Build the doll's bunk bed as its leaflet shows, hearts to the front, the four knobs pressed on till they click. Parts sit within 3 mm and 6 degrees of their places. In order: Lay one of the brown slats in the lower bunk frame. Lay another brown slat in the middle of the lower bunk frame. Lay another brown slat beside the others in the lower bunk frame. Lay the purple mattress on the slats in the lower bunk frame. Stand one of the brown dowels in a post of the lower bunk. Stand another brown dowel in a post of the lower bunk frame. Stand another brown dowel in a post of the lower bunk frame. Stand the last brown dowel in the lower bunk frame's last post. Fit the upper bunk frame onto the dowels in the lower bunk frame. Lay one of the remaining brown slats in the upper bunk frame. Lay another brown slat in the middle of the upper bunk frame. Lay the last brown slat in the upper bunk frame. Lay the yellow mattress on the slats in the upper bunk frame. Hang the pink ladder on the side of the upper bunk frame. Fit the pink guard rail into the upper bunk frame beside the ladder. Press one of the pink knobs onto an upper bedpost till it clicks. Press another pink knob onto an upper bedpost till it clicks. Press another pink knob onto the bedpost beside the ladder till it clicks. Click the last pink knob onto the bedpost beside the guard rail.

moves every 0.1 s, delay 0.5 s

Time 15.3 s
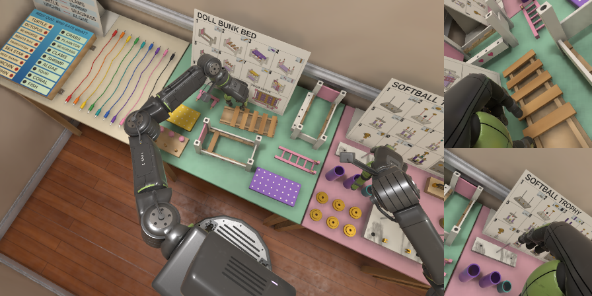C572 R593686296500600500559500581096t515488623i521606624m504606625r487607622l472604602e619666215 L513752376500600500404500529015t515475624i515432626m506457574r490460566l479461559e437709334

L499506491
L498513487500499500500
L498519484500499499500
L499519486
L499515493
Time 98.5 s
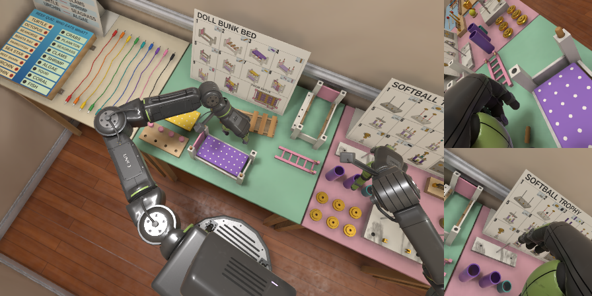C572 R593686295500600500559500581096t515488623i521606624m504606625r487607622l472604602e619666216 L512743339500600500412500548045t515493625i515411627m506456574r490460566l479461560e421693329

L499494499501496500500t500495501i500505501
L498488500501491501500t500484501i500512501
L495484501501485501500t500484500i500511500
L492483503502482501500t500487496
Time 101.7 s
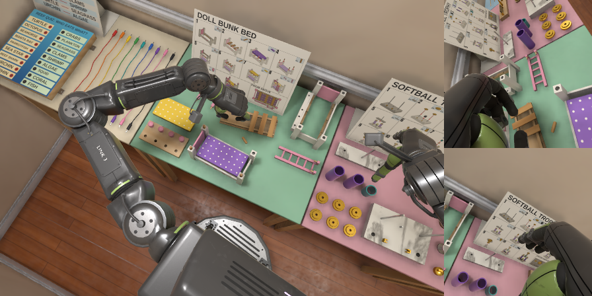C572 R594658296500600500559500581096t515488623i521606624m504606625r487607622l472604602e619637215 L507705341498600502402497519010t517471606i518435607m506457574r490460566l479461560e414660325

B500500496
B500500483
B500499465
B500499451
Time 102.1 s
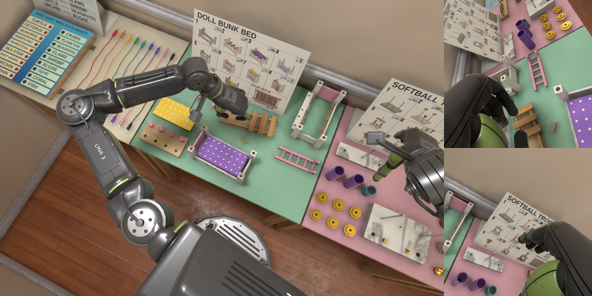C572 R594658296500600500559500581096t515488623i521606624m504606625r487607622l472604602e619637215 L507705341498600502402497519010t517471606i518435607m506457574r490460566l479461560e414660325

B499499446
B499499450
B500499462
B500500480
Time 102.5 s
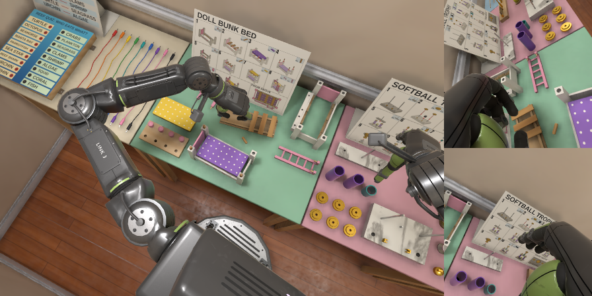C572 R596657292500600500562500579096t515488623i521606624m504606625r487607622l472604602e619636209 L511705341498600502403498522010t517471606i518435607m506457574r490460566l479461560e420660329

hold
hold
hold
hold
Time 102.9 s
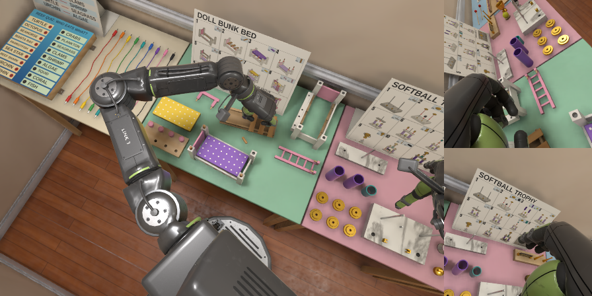C572 R607657275500600500573500568096t515488623i521606624m504606625r487607622l472604602e616637190 L531705336498600503407497537010t517471606i518435607m506457574r490460566l479461560e437660339

hold
L502502505501497500500
L504507512501494500500
L502516515501490500500
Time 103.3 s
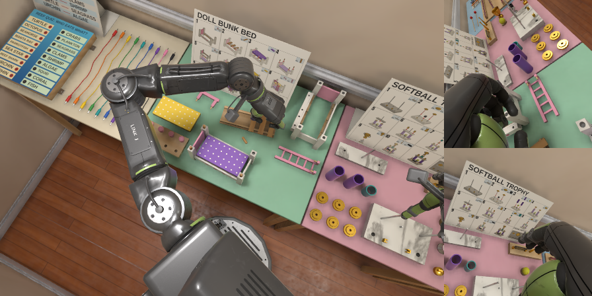C572 R607657273500600500574500567096t515488623i521606624m504606625r487607622l472604602e616636189 L533705336498600503408497539010t517471606i518435607m506457574r490460566l479461560e438660339

L499526514502487501500
L494536511503481501500
L490544507504476500500
L488546503504475499500
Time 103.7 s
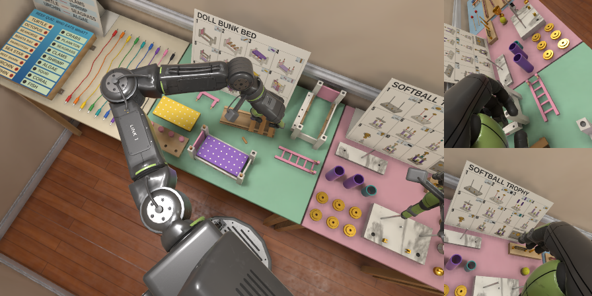C572 R608657273500600500574500567096t515488623i521606624m504606625r487607622l472604602e616636189 L533706338498600503407497536010t517471606i518435607m506457574r490460566l479461560e438661339

L487547500504474499500
L486548498505474499500
L486547497505474499500
L487544497504477499500
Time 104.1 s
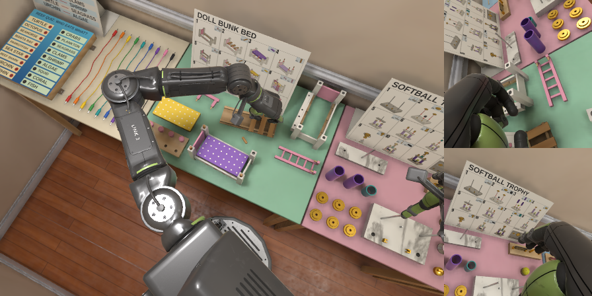C572 R608657274500600500574500567096t515488623i521606624m504606625r487607622l472604602e616636189 L532720344496600505401495512010t517471606i518435607m506457574r490460566l479461560e435664338

L489540498504481499500
L491530499503487499500e509510503
L494520499502492499500
L497509499
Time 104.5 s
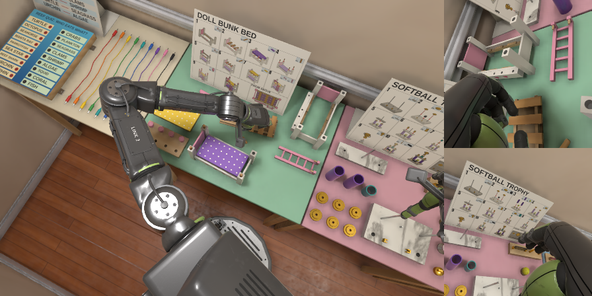C572 R607657273500600500574500567096t515488623i521606624m504606625r487607622l472604602e616636189 L526741345494599509404496473010t517471606i518435607m506457574r490460566l479461560e434669337

L499502498501499500500
hold
hold
L501507497
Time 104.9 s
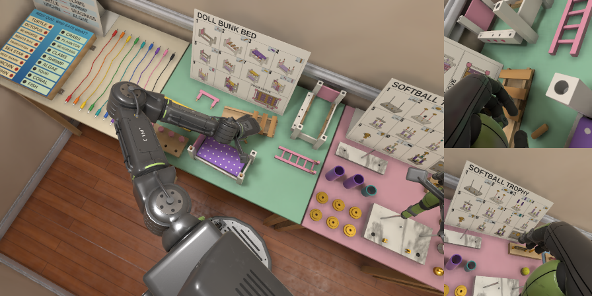C572 R608657273500600500574500567096t515488623i521606624m504606625r487607622l472604602e616636190 L522757345493599511413499450010t517471606i518435607m506457574r490460566l479461560e437674338

L502516495500499500500
L502520496
L501519498
L500511499
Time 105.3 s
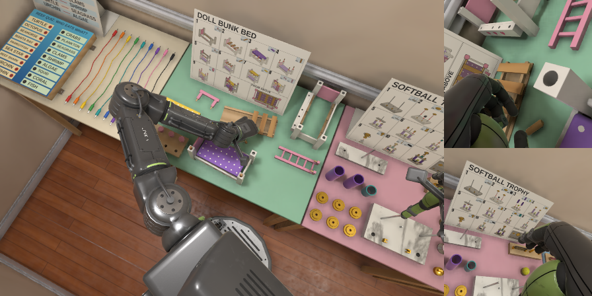C572 R607657273500600500574500567096t515488623i521606624m504606625r487607622l472604602e616636189 L521759345493599512414500448010t517471606i518435607m506457574r490460566l479461560e437675338

hold
hold
L499499499
L499501499
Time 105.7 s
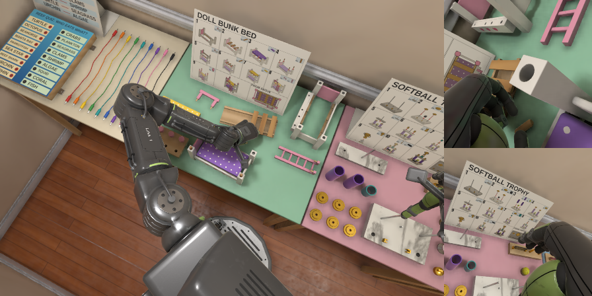C572 R608657273500600500574500567096t515488623i521606624m504606625r487607622l472604602e616636189 L522766344493599512415500448010t517471606i518435607m506457574r490460566l479461560e441679339

L499503500
L500504499
L500503499
L499498499i500499501
hold
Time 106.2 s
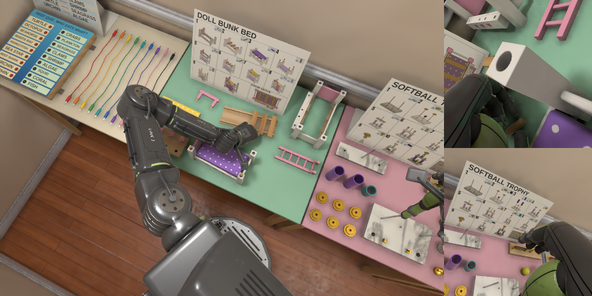C572 R607657273500600500574500567096t515488623i521606624m504606625r487607622l472604602e616636189 L522768343493599512415500448010t517471606i518435607m506457574r490460566l479461560e441679339

L500499499i500499501
hold
hold
hold
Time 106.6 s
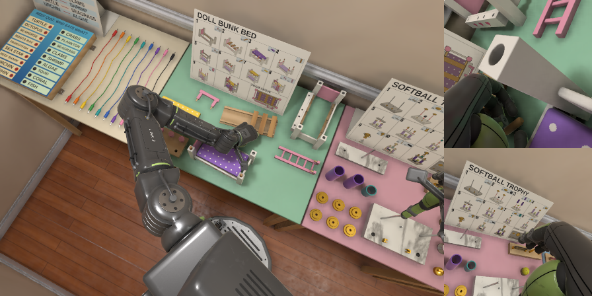C572 R607657273500600500574500567096t515488623i521606624m504606625r487607622l472604602e616636189 L522769344493599512415500448010t517471606i518436607m506457574r490460566l479461560e441680339

Lt500495500i500504500
hold
Li500505500
Lt500498500i500505500
hold
Lt500499500i500504500
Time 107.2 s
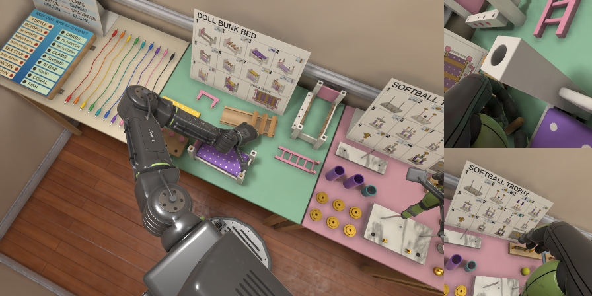C572 R607657273500600500574500567096t515488623i521606624m504606625r487607622l472604602e616636189 L522769344493599512415500448009t517470606i518436608m506457574r490460566l479461560e441680339

Lt500498500i500504500
Lt500497500i500504500
Lt500501500i500500501
Lt500499499i500502499m500500499r500500499l500500499
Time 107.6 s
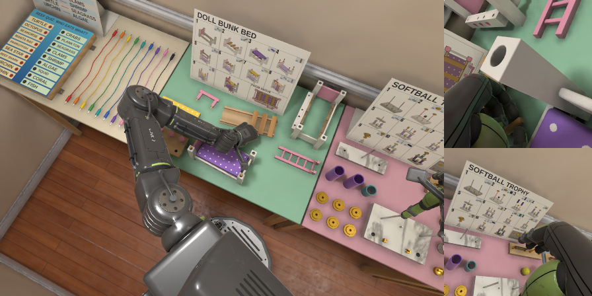C572 R608657273500600500574500567096t515488623i521606624m504606625r487607622l472604602e616636189 L522769344493599512415500448002t517466606i518441607m506457574r490460566l479461560e441680339

Lt501498498i501503498m500500497r500500497l500500497
Ll501500497
Lt501496499i501503499m500500497r500500497
Lt500496499i500503499m500500497r500500497l501499498
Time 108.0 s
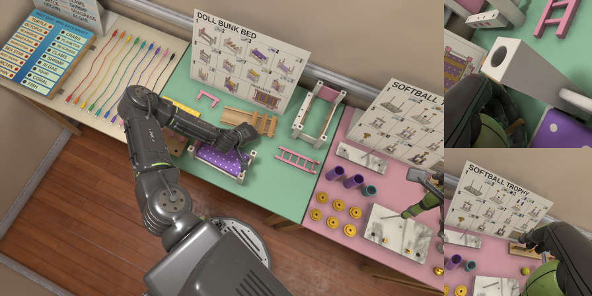C572 R608657273500600500574500567096t515488623i521606624m504606625r487607622l472604602e616636189 L522769344493599512415500448000t517465607i519444608m506457574r490460566l479461560e441680339

Lm500500497l500500498
L500497499m500500497r500500497l500500498
L500490500499501500500m500500497l500500498
L501482502496502501500
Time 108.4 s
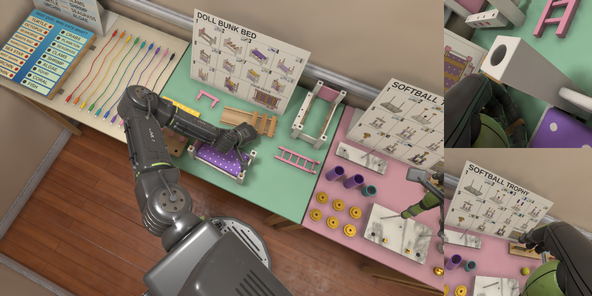C572 R608657273500600500574500567096t515488623i521606624m504606625r487607622l472604602e616636189 L522769344493599512415500448000t518465606i519444607m506457571r490460563l479461557e441680339

L502475505490504503500i501504498m500499498r500499499l500499498
L503470508486506503500
L505470509483507502500
L505472508482508502500r499499499
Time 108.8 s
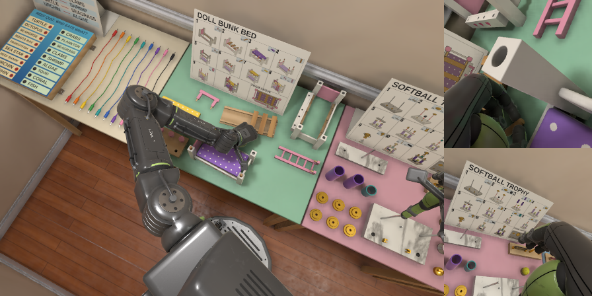C572 R608657273500600500574500567096t515488623i521606624m504606625r487607622l472604602e616636189 L522768344493599511414500448000t518464606i519444608m506457567r490460560l479460554e440679339

L505473507482508502500
L506472505480509501500
L506471504477510500500
L507471503475510500500
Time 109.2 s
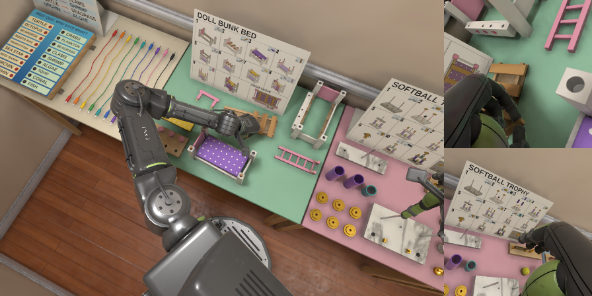C572 R607657273500600500574500567096t515488623i521606624m504606625r487607622l472604602e616636190 L523756346489599493411487456000t518464606i519444608m506456565r490459559l478459552e438671339

L509471501475509499500
L510473497475508498500
L510476492475508497500
L510481485475508496500
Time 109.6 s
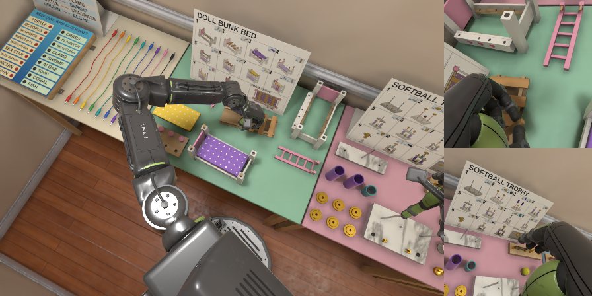C572 R607657273500600500574500567096t515488623i521606624m504606625r487607622l472604602e616636189 L525744349484593466407475475000t518464606i519444608m506456565r490459558l478459552e442668341

L509487479475507496500
L505494474475506495500
L501500471475505495500
L496505469476504495500e506532494
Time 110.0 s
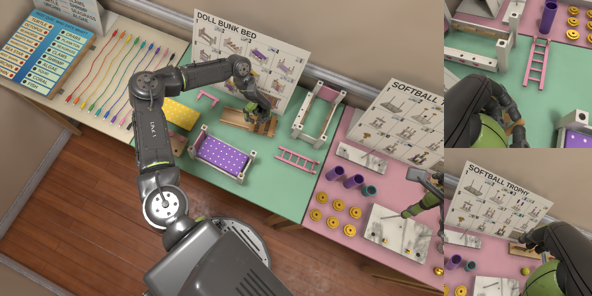C572 R608657274500600500574500567096t515488623i521606624m504606625r487607622l472604602e616636189 L529732347480574436404472498000t518464606i519444608m506456565r490459558l478459552e453671344

L492508467476503494500e500536491
L490509468478502495500e496535488
L490508473482501496500e494530488
L494505484490501497500
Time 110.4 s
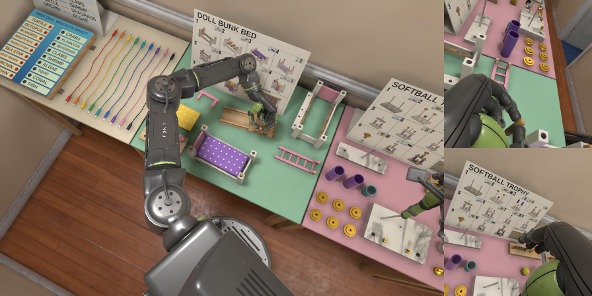C572 R608657273500600500574500567096t515488623i521606624m504606625r487607622l472604602e616636189 L532729336477547415403482517000t518464606i519444608m506456565r490459558l478459552e460679344

hold
L501498499500500500500
L500499499
hold
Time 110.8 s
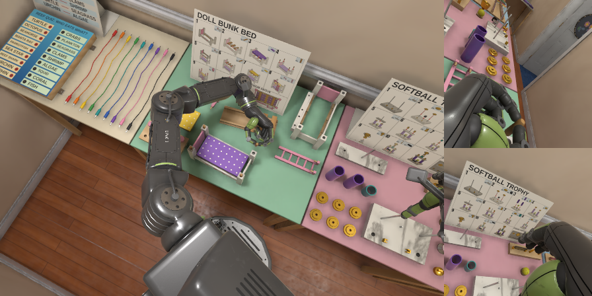C572 R607657273500600500574500567096t515488623i521606624m504606625r487607622l472604602e616636189 L528731323476520405403496524000t518464606i519444608m506456565r490459558l478459552e458693339

hold
hold
L499500499
hold
L500499498
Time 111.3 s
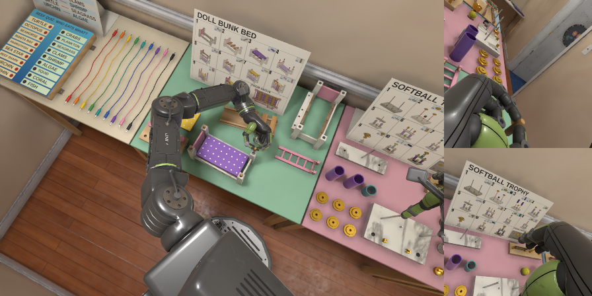C572 R608657273500600500574500567096t515488623i521606624m504606625r487607622l472604602e616636189 L527732322475517405403498524000t518464606i519444608m506456565r490459558l478459552e458694338

hold
hold
L499497499
L499494499499500500500
L499495497498500500500e499505498
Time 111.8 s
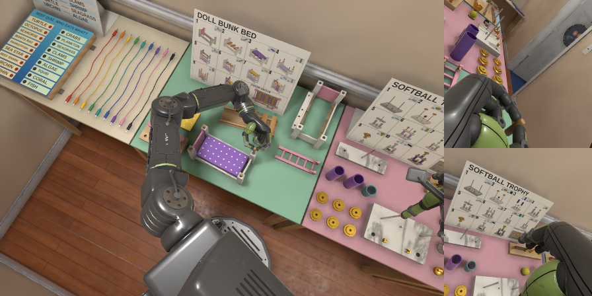C572 R608657273500600500574500567096t515488623i521606624m504606625r487607622l472604602e616636189 L527732322475517405403498524000t518464606i519444608m506456565r490459558l478459552e458695338

L499499495498500499500e499509496
L499504495e500509496
L499507496499500500500e502508496
L498506497e502507497
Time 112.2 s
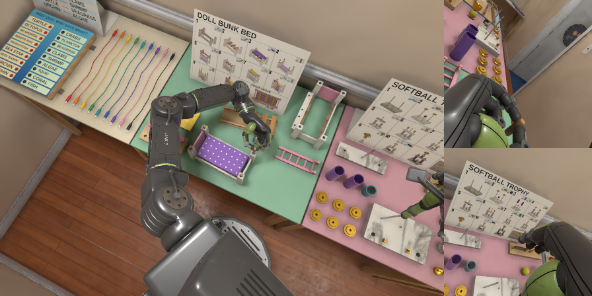C572 R608657273500600500574500567096t515488623i521606624m504606625r487607622l472604602e616636189 L527731322475517404403498524000t518464606i519444608m506456565r490459558l478459552e458694338

hold
hold
hold
hold
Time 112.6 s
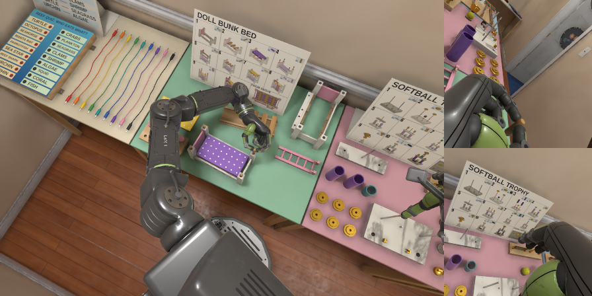C572 R608657273500600500574500567096t515488623i521606624m504606625r487607622l472604602e616636189 L527733320476514404403499524000t518464606i519444608m506456565r490459558l478459552e457698337

hold
hold
L501498499
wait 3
L500501499
L500502500
